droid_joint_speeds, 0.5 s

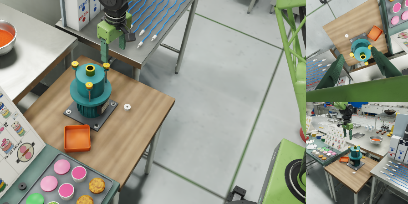R joints 0 30 101 0 50 10, 821 7 395, 0 0 -100, 16 99 0, 77. Torso joints 681. Base. Camera 417 723 1190, 19 -59 -78, -88 -45 12

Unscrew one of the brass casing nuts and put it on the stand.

[-0.03, 0.08, -0.02, 0.00, -0.06, 0.72, 0.66, 0.000, 0.000, 0.000, 0.000]
